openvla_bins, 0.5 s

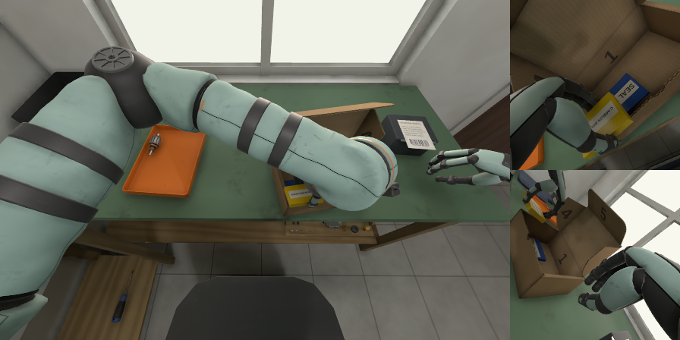R 387 9 394, -32 25 91, -70 -71 -6, 13, tips 13 27 104, 18 52 106, 3 52 105. L 114 50 417, 1 68 74, 16 72 -67, 45, tips 13 -10 104, 18 -68 105, 4 -68 105. Base. Head 0 45. Camera 1263, 0 -52 -85

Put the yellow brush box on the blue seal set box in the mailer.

128 128 128 128 128 128 40 128 128 128 128 128 128 128 128 128 140 103 181 170 123 131 97 128 128 128 128 128 128 128 128 128 128 128 128 128 128
